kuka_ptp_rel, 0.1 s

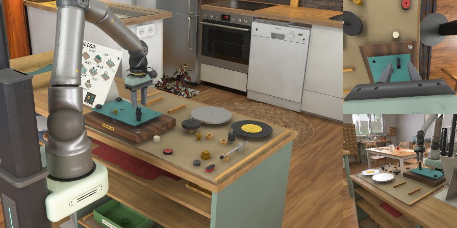R joints -45 21 -36 114 16 49 90, 470 112 150, 0 0 -100, -100 0 0, 42. Torso joints 508. Base. Camera -681 -1052 784, 70 60 -38, 66 -75 1

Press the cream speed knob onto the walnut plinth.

PTP_REL {A1 2.89, A2 1.19, A3 0.45, A4 0.75, A5 1.22, A6 -1.67, A7 -3.48}
